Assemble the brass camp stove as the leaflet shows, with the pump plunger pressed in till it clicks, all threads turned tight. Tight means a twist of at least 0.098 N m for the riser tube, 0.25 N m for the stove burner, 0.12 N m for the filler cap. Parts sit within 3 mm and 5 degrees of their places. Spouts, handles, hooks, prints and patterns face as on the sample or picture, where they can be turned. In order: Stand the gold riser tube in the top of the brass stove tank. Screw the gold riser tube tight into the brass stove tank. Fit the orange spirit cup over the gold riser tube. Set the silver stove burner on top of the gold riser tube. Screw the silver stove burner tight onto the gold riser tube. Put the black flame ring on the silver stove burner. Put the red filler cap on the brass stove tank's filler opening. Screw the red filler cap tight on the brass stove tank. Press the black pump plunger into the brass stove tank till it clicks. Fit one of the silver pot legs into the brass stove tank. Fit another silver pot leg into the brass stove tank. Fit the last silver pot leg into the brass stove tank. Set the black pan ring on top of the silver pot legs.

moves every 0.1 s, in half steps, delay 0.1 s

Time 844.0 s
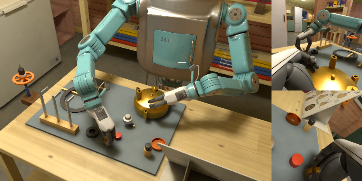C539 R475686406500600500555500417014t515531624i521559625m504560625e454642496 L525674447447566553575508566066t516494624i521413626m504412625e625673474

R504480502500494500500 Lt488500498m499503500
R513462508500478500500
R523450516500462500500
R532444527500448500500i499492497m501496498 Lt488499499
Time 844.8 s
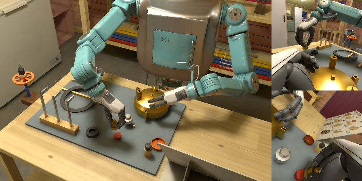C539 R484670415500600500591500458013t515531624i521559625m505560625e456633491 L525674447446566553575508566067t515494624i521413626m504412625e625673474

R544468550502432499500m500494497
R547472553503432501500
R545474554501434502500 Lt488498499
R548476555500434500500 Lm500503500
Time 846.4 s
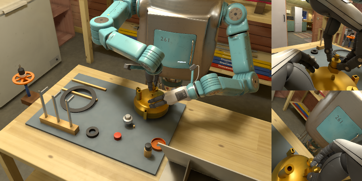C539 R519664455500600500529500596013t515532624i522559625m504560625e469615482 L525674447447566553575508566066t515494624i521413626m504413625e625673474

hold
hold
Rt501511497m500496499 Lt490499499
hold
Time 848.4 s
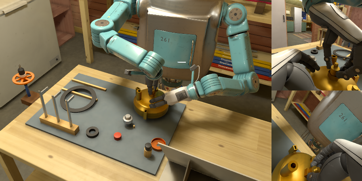C539 R518668455500600500534500594013t516531624i521559625m505560625e468618482 L525674447447566553575509565062t518492625i521419626m505413625e625673474

R502500499499566498500e446502523 Lt498497500i500496500
R502500499499586498500 Lt498498500m499501500
R502500499501594497500 Li500498500
R502500499501596497500e423498550 Lt497499500i500498500
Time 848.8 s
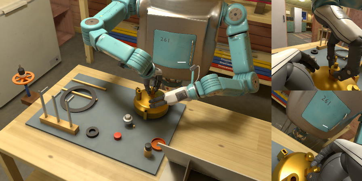C539 R519668455500600500583500555013t516531624i521559625m505560625e455619489 L525674447447566553575509565064t518493625i521415626m505413625e625673474

R502500499500598500500
R502500499500598500500
R502500499499598498500e445474550 Lt497497500i500501500m499501500
R502502499499596498500 Lt497495500i500502500m499502500
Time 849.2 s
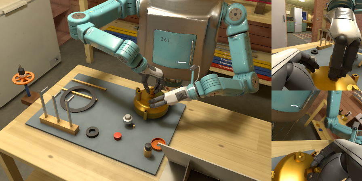C539 R519668455499600499600501496013t515531624i521558625m505560624e442615500 L525674447447566553575509565064t518493625i521414626m505413625e625673474

R502500499501590497500 Li500503500
R502500499501582497500 Li500502500
R502500499501560497500 Lt497496500i500500499m499502500
R501500497501530497500 Lt497497500i500499500m499501500
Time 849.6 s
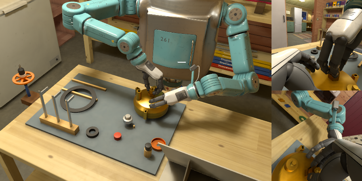C539 R519668455500600499582499443013t514531624i521558625m505560625e437609505 L525674447447566553575509565063t518492625i521417625m505413625e625674474

R501500497 Lt497498499i500498500
Rt503516495i499492497 Lt497499499
Li500499500
R499500498t502512497i499494498m500496498 Lt497499500i500499500
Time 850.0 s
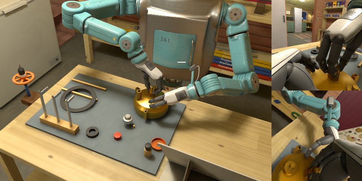C539 R519668455501600499580499440013t514531624i521558625m505560625e437609505 L525674447446566552575509565064t518493624i521415625m505413625e625674474

R497496502501502502500t500503499i500498499m500499499
R489494502501504502500t500499500i500501500m500501500 Lt497499500i500499500
R483494497t500498500m500501500 Lm499500500
R476496489500498500500t500497500i500500499m500501499 Lt497500500
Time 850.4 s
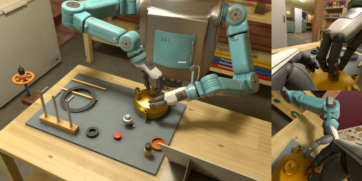C539 R518667455500600500580500439019t514530624i521565626m504563625e437608506 L525674447446566552575509565065t518492624i521414625m505412625e625674474

R471498488t500496500i500499499m500501499
R465500494t500493500i500502498m500506500
R466500506t500489500i499506498m500512500
R470500517t501487501i499509498m500514501
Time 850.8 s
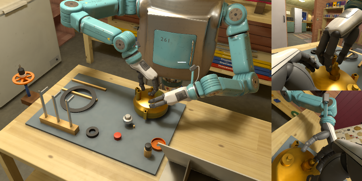C539 R512667454500600499580500440038t514522624i521578626m504571625e434609509 L525674447446566552575509565065t519493624i521414625m506413625e625674474

R477500527i499506498
R485500531i500502499m500506501
R493500533i501496499
R502500537i501490500m500501500
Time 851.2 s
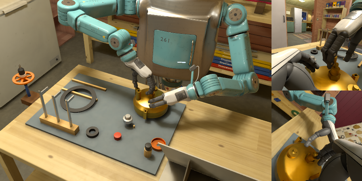C539 R508667458500600499579500439056t515514625i517591624m504579626e431609514 L525674447446566553575509565065t519494624i521414625m506413625e625674474

R507500541i503487501
R513500542i504485501
R521502536i506482501
R526508529i506482500
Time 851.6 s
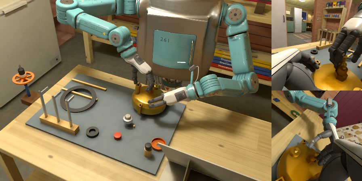C539 R510666464500600499579499438054t516512625i518582625m504579625e429609516 L525675447447566553575509565064t518492624i521414625m505412625e625674474

R528506510i504488500 Lt496501500i500499500
R526502495i501501501 Lt496502500
R523502487i500507501 Lt495503500
R520500482
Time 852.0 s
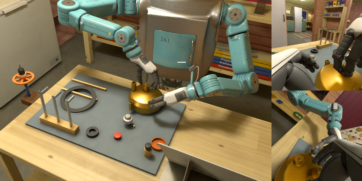C539 R515667464500600500580500440048t515514625i521575625m504579625e432610512 L525675448447566553575508565064t518492625i521413625m504412625e625674474

R512500478 Lt495503500
R505500475i500502500 Lt494504499
R494500476e504494495
R487500477 Lt493504499
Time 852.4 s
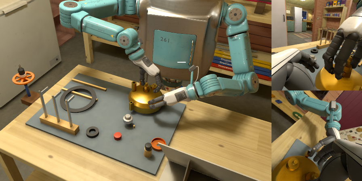C539 R516667459500600500580500440050t515514625i521579625m504579625e434609509 L525675447447566552575508565065t517493624i521413625m504412625e625674474

R484500479 L502502499
R482502480
R480502484 Lt493504499
R478500493
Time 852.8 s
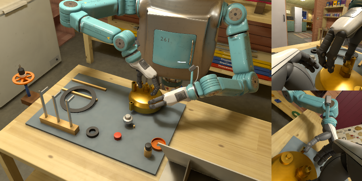C539 R513667456500600500580500440050t515514625i521579625m504579625e434609509 L525675447447566553575508566065t517493624i521413625m504412625e625674474

R478500503
R479500511 Lt492504500
R484500520
R492500524
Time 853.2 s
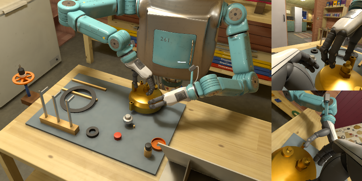C539 R508667458500600499580499440045t513519624i521579625m504579625e431610514 L525675447447566553575508566065t516493625i521413625m504412625e625674474

R499502527t501496500
R502502529t503493500
R506504532t505491500 Lt491505498
R511504531t507489501 Lt491506498
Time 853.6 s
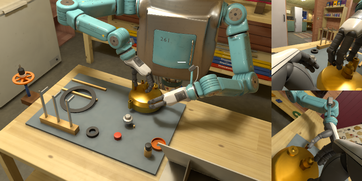C539 R509667462500600499580499440044t510521624i521579625m504579625e429610516 L525675447447566553575508566063t517491625i521413625m504412625e625674474

R516504525t508488501 Lt490508498
R523502516t509488501e507494488
R527502509t511491500e511492481 Lt494506499
R527502501 Lt495507499
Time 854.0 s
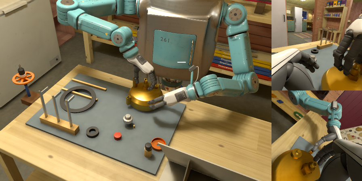C539 R513667465500600500580500441053t516512624i521579625m504579625e431609514 L525675447447566552575508566065t513492624i521413625m504412625e625674474

R523502492t505496500
R521502484t498503500
R515502479t495506500 Lt497508500
R509502473
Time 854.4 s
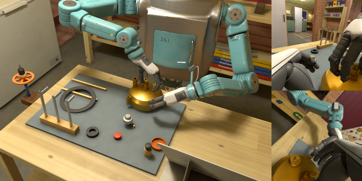C539 R517668462500600500580500440055t518510624i521579625m504579625e434609509 L525675447447567552575509566065t513493624i521413625m504412625e625674474

R511504462
R518506457t497507500 Lt498508499
R516506470t498510500 Lt499508499
Rt500508500
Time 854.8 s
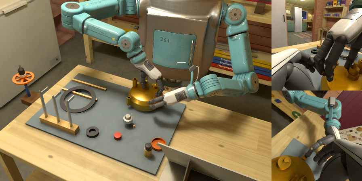C539 R519669455500600500580500440051t514514624i521579625m504579625e437610504 L525675447447567552575508565066t514494624i521413625m504412625e625674474

Rt500503500 Lt498508499
Rt501499500
hold
R489498517 Lt499507499
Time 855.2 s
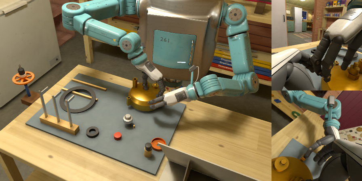C539 R519669455500600500580500440049t515516624i521579625m504579625e437610504 L525675447447567552575509565066t514494624i521413625m504412625e625674474

R469494544500502500500t500499500
R455490563
R452490569500502500500t502497501e456492572
R461492547t501499500 Lt499506500
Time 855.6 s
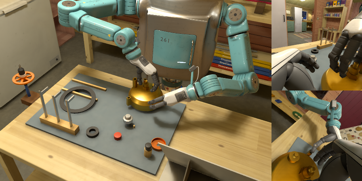C539 R511666467501600498579499439042t514522624i521579625m504579625e430609516 L525675447447567552575509565067t515495624i521413625m504412625e625674474

R473500513503498501500
R475504495t501487501 Lt498504499
R473506491t499483502 Lt497502499
R470506498t497480502
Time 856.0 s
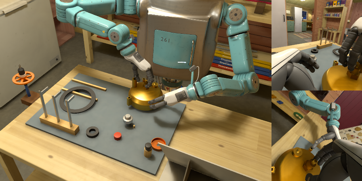C539 R508666467501600499580499440037t520528623i521580625m504579625e427609520 L525675448447566553575508565070t518498624i521413625m504412625e625674474

R468508506t495477502 Lt495499500
R471510514501498502500t493473502 Lt493498500
R474510522t491468501i500498500 Lt491498500
R480512528t490463501i500496500 Lt488498499
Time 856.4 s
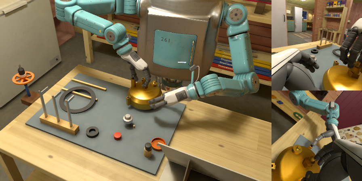C539 R505665469501600499580498440034t520533622i520584625m504579625e426610524 L525674447446566553575508566065t524493624i521413625m504412625e625674474

R487512532t489459500i500494500 Lt486500499
R490512535t490455499i501492500 Lt483501499
R491514537t492452498i501491500 Lt482505499
R496516534t497452497i501491500 Lt480508499
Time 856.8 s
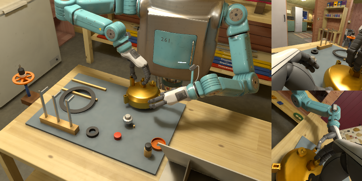C539 R506665473502600497580497441034t508531622i521579626m504581626e424610527 L525674447446565553575508566056t525484623i521413625m504412625e625674474

R501516531t501452497i500493499 Lt478512499
Rt505453498i500499500 Lt476514499
Rt510456499i500503500 Lt474514498
Rt513460499 Lt472514497
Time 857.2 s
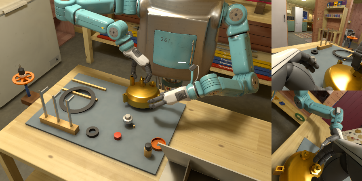C539 R507665474501600498581498442034t504529622i521576625m504579626e425610526 L525674447446565553575508566059t524486624i521413625m504412625e624674474

Rt516462499i500503500 Lt471514496
R499500503500500500500t518464500 L498500501500500500500t470515496
Rt521465500 Lt471516495
Rt519475499 Lt489508498
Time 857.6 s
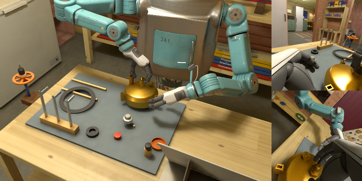C539 R507665475500600497581498442065t523499622i521579625m504579626e425610525 L524674448446565553574507567072t494500620i521413625m504412625e624674474

Rt501506501 Lt514497503
R501500497t492516502 L500500500t519494504
Rt490515502 Lt516494503
Lt508497501
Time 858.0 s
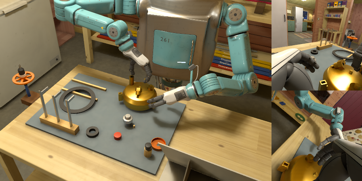C539 R507665474501600498581498442054t518510624i521579625m504579626e425610526 L524674448446565553574508566068t512495624i521413625m504412625e624674474

Rt496504500
Rt497503500
Rt496503500
hold
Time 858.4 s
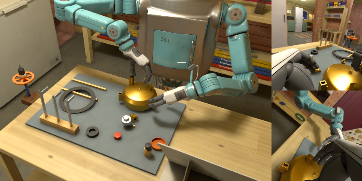C539 R507665474501600498581498442050t517515624i521579625m504579626e425610526 L524674448446565553575508566066t515494624i521413625m504412625e624674474

hold
Rt497500500
hold
hold
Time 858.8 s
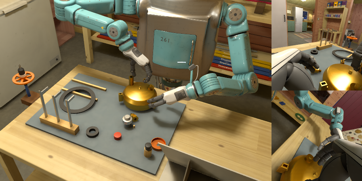C539 R507665474501600498581498442049t515516624i521579625m504579626e425610526 L524674448446565553575508566066t515494624i521413625m504412625e624674474

R500492500
R500480500t498499500
R499466498502506499500
R499460496503514498500t501499500
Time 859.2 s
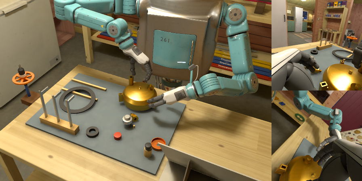C539 R507661474501600498580498440049t513515624i521579625m504579626e425608526 L524674448446565553575508566066t515494624i521413625m504412625e624674474

R497462488507530496500
R491470479512546492500
R483482466514558488500
R477492458513562487500t501500500e502490496
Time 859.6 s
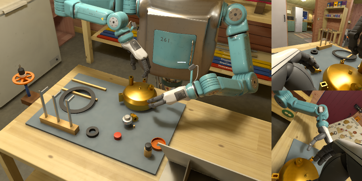C539 R505655470507600504559499419050t514514624i521579625m504579626e425605526 L524674448446565553575508566066t515494624i521413625m504412625e624674474

R474502453512564485500
R474508450509566485500
R474516450508566483500
R478520452505566482500
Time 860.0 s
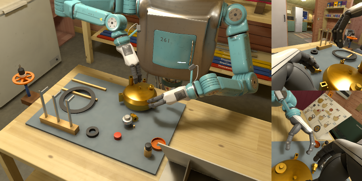C539 R500656460520598505515502401050t515514624i521579625m504579626e426606523 L524674448446565553575508566066t515494624i521413625m504412625e624674474

R479524454502566482500
R483526456500566481500
R487530458499566479500e511520473
R489534462497566481500
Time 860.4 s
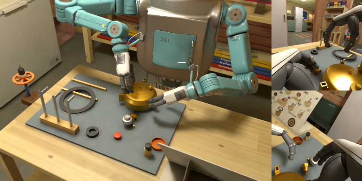C539 R497661450534594493468505405050t515514624i521579625m504579626e428610519 L524674448446565553574508566066t515494624i521413625m504412625e624674474

R494538466494566483500
R498542471492566484500
R502546475491566482500e533542452
R506548480489564483500
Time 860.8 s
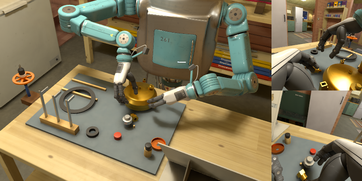C539 R496670443537588471429507430050t515514624i521579625m504579626e433618510 L524674448446565553575508566066t515494624i521413625m504412625e624674474

R510548486488558489500
R512544492489550490500
R512534497491536494500
R507522500495524496500
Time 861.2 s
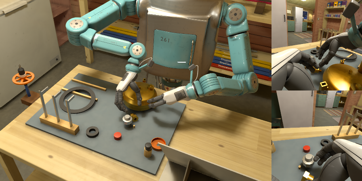C539 R498678440530583452409509459050t515514624i521579625m504579626e442629502 L524674448446565553575508566066t515494624i521413625m504412625e624674474

R503512501
Re504498495
R500500500500500500500
hold
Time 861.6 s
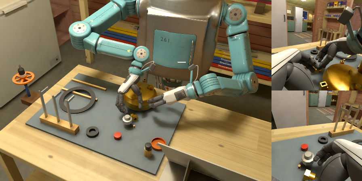C539 R499680440528582450407509463050t515514624i521579625m504579626e443630500 L524674448446565553575508566066t515494624i521413625m504412625e624674474

hold
hold
R501502502501502502500t500502500i500498500m500497500
R501504502504502502500t500505500i500495500m500495500
R501508502m500495500
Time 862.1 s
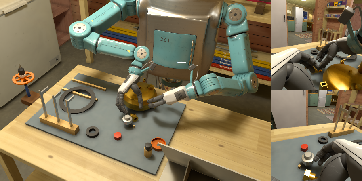C539 R499680440527583451407509464048t515515624i521578625m504578626e444630500 L524674448446565553575508566066t515494624i521413625m504412625e624674474

R500514500t500505500i500495500m500495500
R501520497t500504500i500495500m500495500
R502524496t500504500i500495500m500495500
R502524496t500504500m500497500
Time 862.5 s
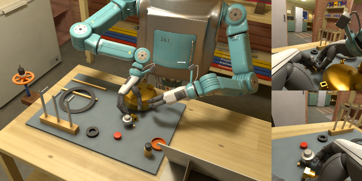C539 R499683440527583451407509464036t515521624i521572625m504572626e445632500 L524674448446565553575508566066t515494624i521413625m504412625e624674474

R501522497t500504499m500498499
R501518497t501511498i499493499m500496499
R501514497t500501500i500499500m500499500
R500508500i500501500m500501500
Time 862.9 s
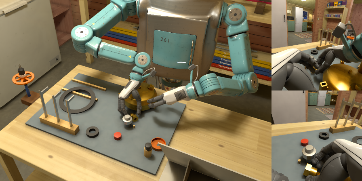C539 R499688439527583451407509464023t516529623i521566625m504567625e445634500 L524674448446565553575508566066t515494624i521413625m504412625e624674474

hold
hold
Rm499502501
Rm499503501
R498502501486502500500t500505500i500496500m500497501e498496501
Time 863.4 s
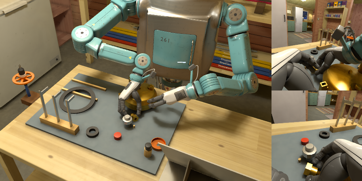C539 R499688439527583451407509464029t515525624i521569625m504568624e445634500 L524674448446565553574508566066t515494624i521413625m504412625e624674474

R498508504456502498500e495514510
R500512507433500496500i500496500m500496501e494558530
R502516513433500496500t498499500i500496500m500495500e496600555
R499498498497500499500t496498500i500501500m500501500
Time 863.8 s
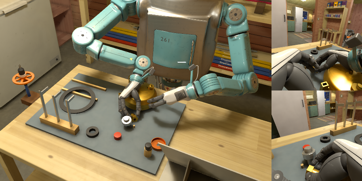C539 R499687438527570434407503464020t519529624i521564625m504563626e445637501 L524674448446565553575508566066t515494624i521413625m504412625e624674474

Rt496498500i500501500m500502500
Rt496499500
Rt499500500
Rt499500500
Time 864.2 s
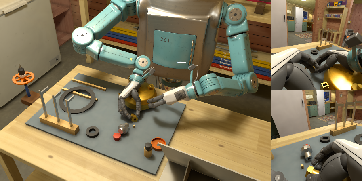C539 R499686438527569433407502464023t515528624i521565625m504566626e445637502 L524674448446565553575508566066t515494624i521413625m504412625e624674474

hold
hold
hold
hold
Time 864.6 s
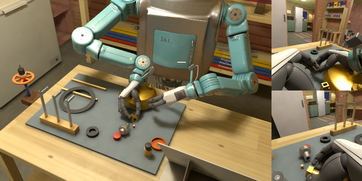C539 R499686438528569433407502464023t515528624i521565625m504566626e445637502 L524674448446565553575508566066t515494624i521413625m504412625e624674474

hold
hold
hold
hold
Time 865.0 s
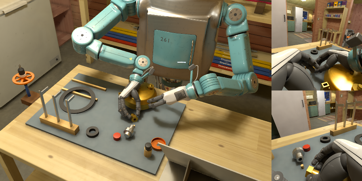C539 R499686438528569433407502464023t515528624i521565625m504566626e444637502 L524674448446565553575508566066t515494624i521413625m504412625e624674474

hold
hold
hold
hold
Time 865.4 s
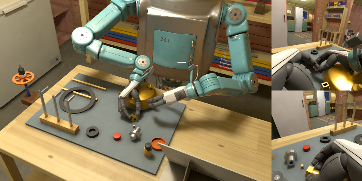C539 R499686438528569433407502464023t515528624i521565625m504566626e444637502 L524674448446565553575508566066t515494624i521413625m504412625e624674474

hold
hold
hold
hold
